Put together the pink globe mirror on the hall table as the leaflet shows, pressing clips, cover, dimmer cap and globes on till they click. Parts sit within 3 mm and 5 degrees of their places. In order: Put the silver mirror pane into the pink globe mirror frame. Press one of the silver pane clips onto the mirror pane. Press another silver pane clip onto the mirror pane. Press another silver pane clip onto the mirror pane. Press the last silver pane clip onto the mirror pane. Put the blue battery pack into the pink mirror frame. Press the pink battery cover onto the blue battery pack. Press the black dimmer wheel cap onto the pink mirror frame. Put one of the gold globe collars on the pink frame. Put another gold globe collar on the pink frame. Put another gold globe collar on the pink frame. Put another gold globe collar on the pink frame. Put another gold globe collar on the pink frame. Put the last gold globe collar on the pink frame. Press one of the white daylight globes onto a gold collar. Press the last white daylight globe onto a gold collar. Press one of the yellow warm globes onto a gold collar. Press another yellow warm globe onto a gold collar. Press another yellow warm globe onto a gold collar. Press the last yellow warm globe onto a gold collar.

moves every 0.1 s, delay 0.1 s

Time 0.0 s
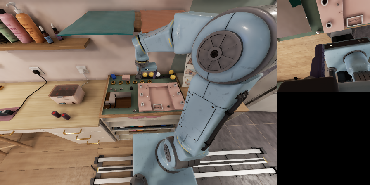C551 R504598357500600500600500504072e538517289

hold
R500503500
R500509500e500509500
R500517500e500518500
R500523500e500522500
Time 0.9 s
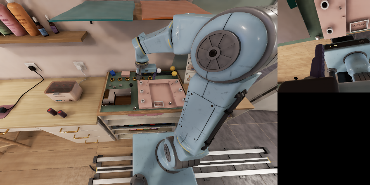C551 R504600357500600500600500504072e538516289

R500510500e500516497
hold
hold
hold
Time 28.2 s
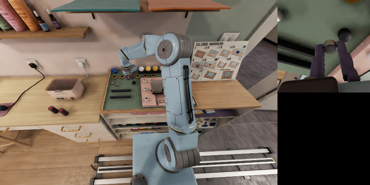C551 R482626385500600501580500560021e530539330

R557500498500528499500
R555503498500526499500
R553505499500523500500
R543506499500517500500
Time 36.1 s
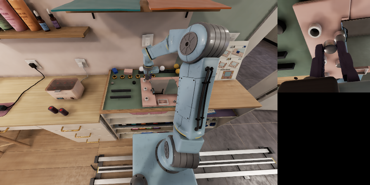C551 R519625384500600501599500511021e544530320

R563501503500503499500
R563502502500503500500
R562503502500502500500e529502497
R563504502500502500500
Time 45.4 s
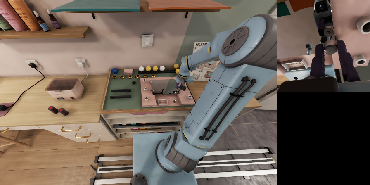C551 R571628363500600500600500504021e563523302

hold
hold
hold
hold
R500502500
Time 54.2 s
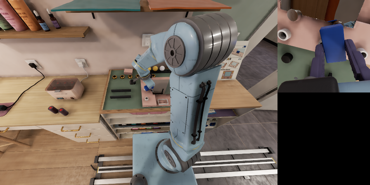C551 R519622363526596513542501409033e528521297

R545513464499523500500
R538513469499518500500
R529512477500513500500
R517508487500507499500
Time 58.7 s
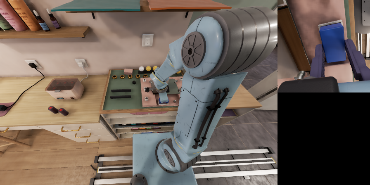C551 R542630344530596501503500400033e534519292

hold
hold
hold
R500500500500500501500
R501502501499500503500
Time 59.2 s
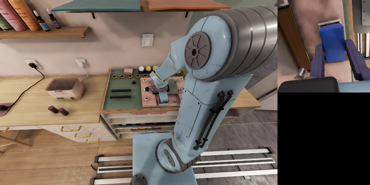C551 R542629344530596501503500400033e534518291

R501504501499500506500
R501505501499499508500
R501503500499499505500
hold
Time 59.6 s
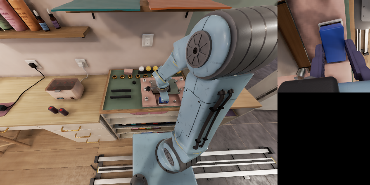C551 R542631344522598500504499400033e536518291

R499502500
R500505499
R500506500
R500505500
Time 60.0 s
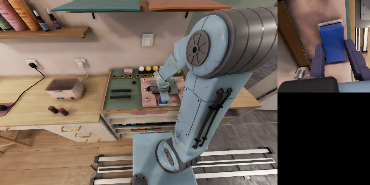C551 R542632344521598500504499400033e536519293

R500505500
R500505500
R500504499
hold
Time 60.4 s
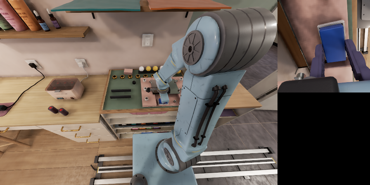C551 R542634344521598500504499400033e535519295

hold
hold
R500500500500500500500
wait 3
R500500500500500500515
R500500500500500500506
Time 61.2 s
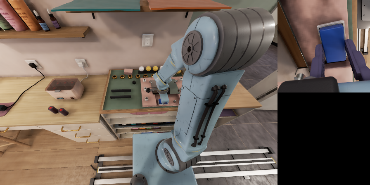C551 R542634344521598500504499400033e535519295

hold
hold
hold
R500500501500500501500
R499495503499499501500
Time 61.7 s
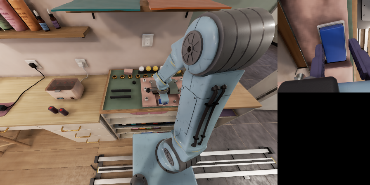C551 R542634344521598500504499400040e535519295

R497481506499495500500
R492473510500488500520
R484480518500478501500
R479491525499470500500
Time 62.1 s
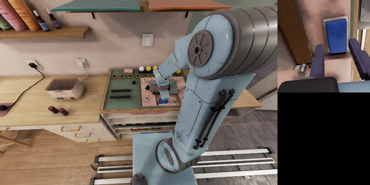C551 R541627347521598501513499401040e536518290

R476496528499466500500
R475497528500465500500
R476499528500466501500
R477499527500467501500
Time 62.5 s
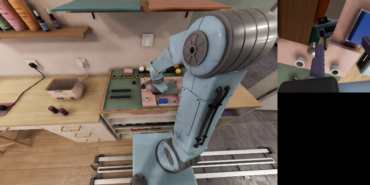C551 R529625360517598511563498423060e534520296

R476499527500467501500
R475499528500466500500
R476500527500466500500
R476500526500466501500
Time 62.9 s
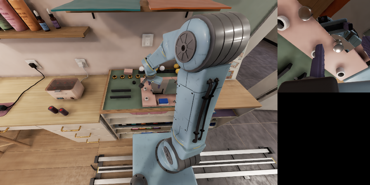C551 R520624370510598516591497458060e533522302

R476499527500466501500
R476499527500465501500
R476500526500466500500
R476500526500467500500
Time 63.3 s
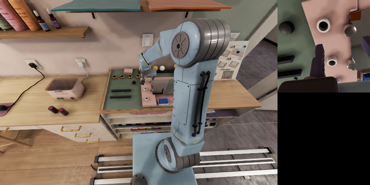C551 R509624382500598518600498509060e535526311

R475500527500466501500
R477500526500466501500
R476500525500466501500
R476501525500467501500
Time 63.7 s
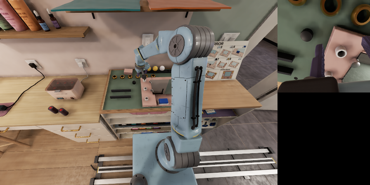C551 R499624394491598515582498557060e537533323

R476501527500466501500
R477501527500466500500
R477502526500467500500
R478504524500470501500
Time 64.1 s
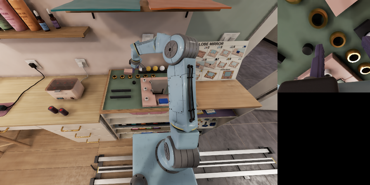C551 R488625405485599508543499590060e537544337

R482506520500476501500
R488505514500484501500
R494503506500493500500
R499501501500498500500
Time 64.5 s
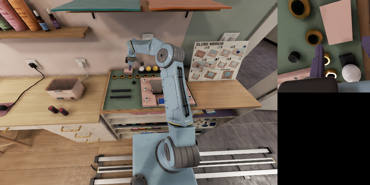C551 R480627414483598501507500600060e533557347

hold
hold
R494509501
R489519501e495512508
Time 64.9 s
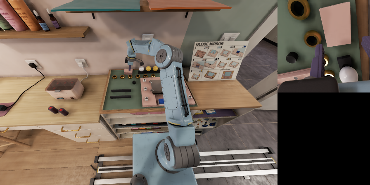C551 R480627414483598501505500600060e533557347

R489523501
R494520501500500500460
R497512502500500500460
R499505503500500500460
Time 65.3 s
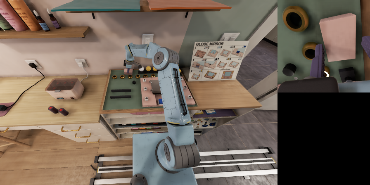C551 R476637415483598501505500600057e530563351

R500500502501500500460
R500500501500500500490
R500500500500500500490
R500500500500500500490
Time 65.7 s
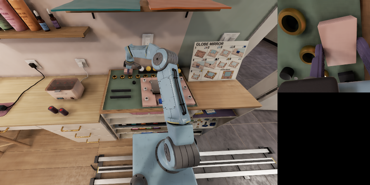C551 R476637415483598501505500600050e530563351

hold
R500500500
hold
hold
R502486498
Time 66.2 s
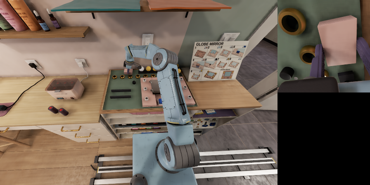C551 R476637415483598501505500600049e530563351

R505471495
R514464484
R524470473500499500500
R532479464500498500500
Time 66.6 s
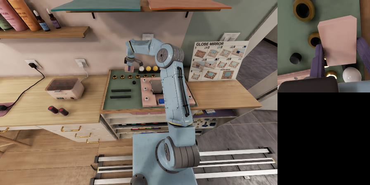C551 R480626411483598501505500600049e533556346

R537488459500498500500
R539494457500498500500
R539497456500498499500
R539499456499498499500
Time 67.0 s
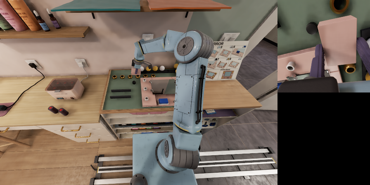C551 R496620393482598501503499600049e546539332

R540500456499498500500
R540500456500498500500
R539500457500498500500
R540501457499498500500
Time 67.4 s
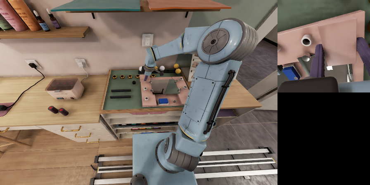C551 R514620373482598501500499600049e556528314

R539502458499498500500
R539503457
R540504456500498499500
R539507458
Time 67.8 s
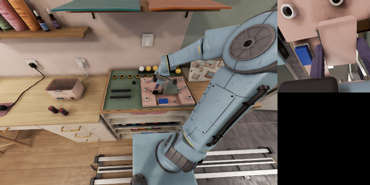C551 R531621354482598500498499600049e559520295

R536509461499498500500
R529511469
R519512479
R509507490
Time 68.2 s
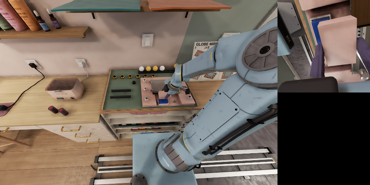C551 R545625339482598500496500600049e555516282

R503502497
hold
hold
hold
R498500499
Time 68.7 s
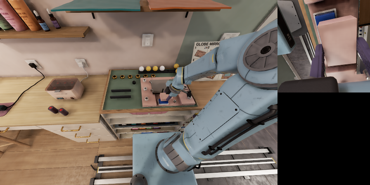C551 R546626337482598499496500600049e556516282

R497500497
R496500496
R496501496
R496501496
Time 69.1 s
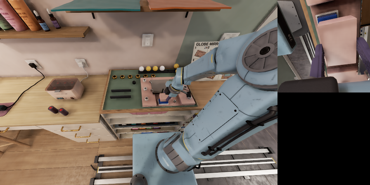C551 R545626336483598499496500600049e554516281

R496500496
R496500496
R496500496
R496501496
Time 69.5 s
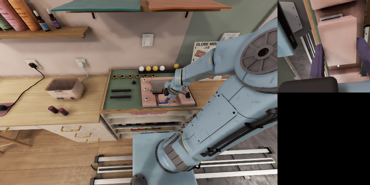C551 R544626335483598499496500600049e553516280

hold
R499501500
R500501500
R500501500
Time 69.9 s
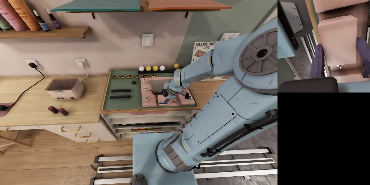C551 R542627334482598499496500600049e552516279

R500503500
R500505500
R501505500
R500505500
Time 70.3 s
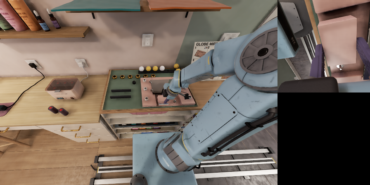C551 R542628333482598499496500600049e553516281

R500506500
R500506500
R500505500e509502505
R500505500
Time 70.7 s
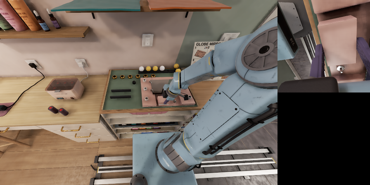C551 R542631333482598499496500600049e556517283

R501506500
R500506500
R500505501
R500505500
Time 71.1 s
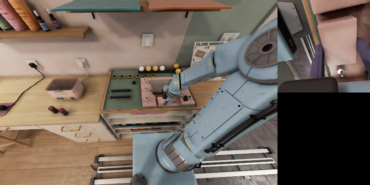C551 R543633333482598499496500600049e559517285

R500506500
hold
R499502501
R499501501
hold
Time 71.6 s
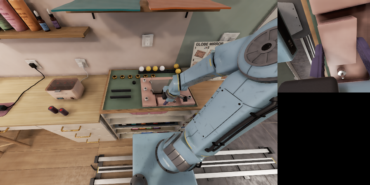C551 R543634334482598499496500600049e560518287

hold
R500500500
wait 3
R500500500500500500515
R500500500500500500506
hold
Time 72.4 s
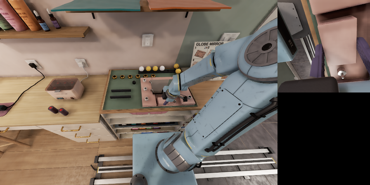C551 R543634333482598499496500600052e560518286

hold
hold
R499500499
R499494499
R498479501
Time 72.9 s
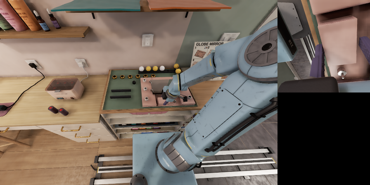C551 R542634333482598499496500600056e559517285

R490471509500501499482
R474476524500503497500
R463485536500504496500
R460492539500504496500
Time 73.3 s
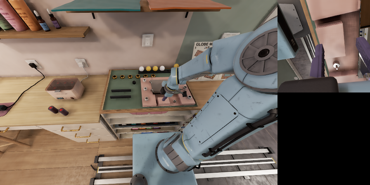C551 R537624338484599500498500600046e553516281

R462496537500504497500e510512541
R461498538500504497500e504514544
R462499538500504496500e495515544
R460501539500504496500
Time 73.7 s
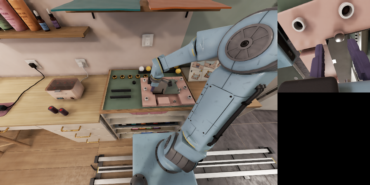C551 R518622357491600500504501600038e555522303

R458503542500504496500
R457506542500504496500
R457511542501504496500
R465516534501503497500
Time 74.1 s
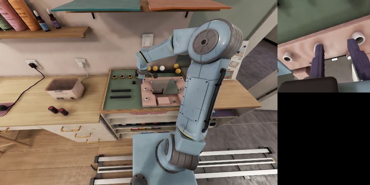C551 R502623373497600499510501600038e548530319

R477520522500502498500
R489516511
hold
R500501501
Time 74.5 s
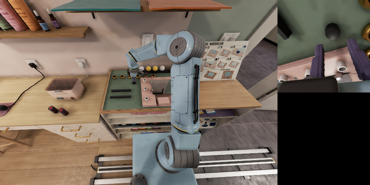C551 R491631384500600500513500599038e539540332

hold
hold
hold
R501500499
R501500499
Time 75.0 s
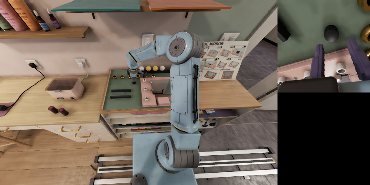C551 R490631384500600500513500599038e539540332

hold
hold
R498509500
R496518500500501500500
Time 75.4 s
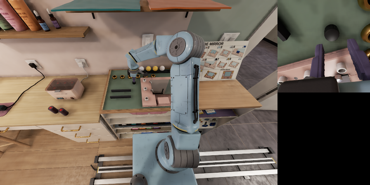C551 R491632384500600500513500599038e539540332

R497521501
R499517501500500500463
R500510501
R500504502
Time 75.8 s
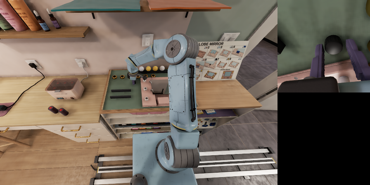C551 R490640384500600500513500599031e538543335

hold
hold
hold
R505488498500503500500
R512475494500507500500
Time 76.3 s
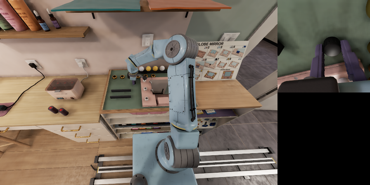C551 R490640384500600500513500599027e538544336

R524468485501513500500
R535470477500520500500
R542477472499526500500
R546485470499529500500
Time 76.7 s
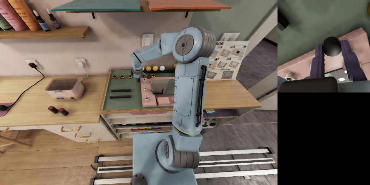C551 R500628378500600501533499594027e543533324

R549492469499530500500
R550497468499531500500
R549500469500531499500
R550501468500531499500
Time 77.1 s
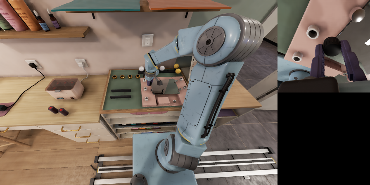C551 R521623365499600500571500570027e549523306

R550503468499530500500
R549505470499528500500
R548508470500526499500
R545511471500523499500
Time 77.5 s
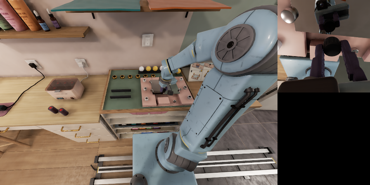C551 R542624351499600500595500531027e550518291

R536511477499517500500
R526509484499510500500
R514506491500505500500
hold
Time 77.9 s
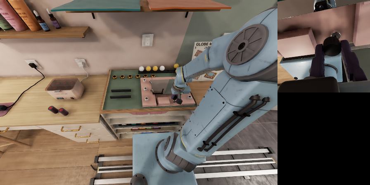C551 R558629341500600500600500505027e552517286

hold
hold
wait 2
R500500501
hold
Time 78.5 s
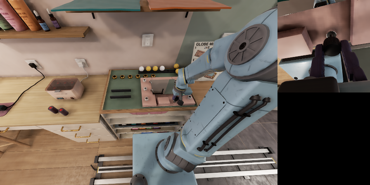C551 R559629340500600500600500504027e552517286

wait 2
R500501500
R500504501
R501506501
R501506500
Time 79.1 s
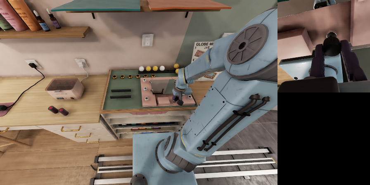C551 R559630340500600500600500504027e553517287

R501505500
R500505500
R500505500
R500506500
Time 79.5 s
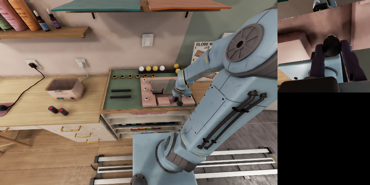C551 R560633340500600500600500504027e554518289

R500506500
R500506500
R500505500
R500506500
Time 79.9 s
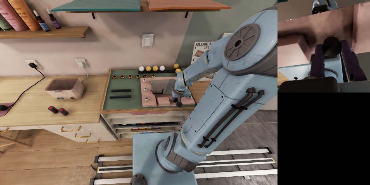C551 R560635340500600500600500504027e555518291

R499504501
R499502501
hold
hold
R500500500500500500500
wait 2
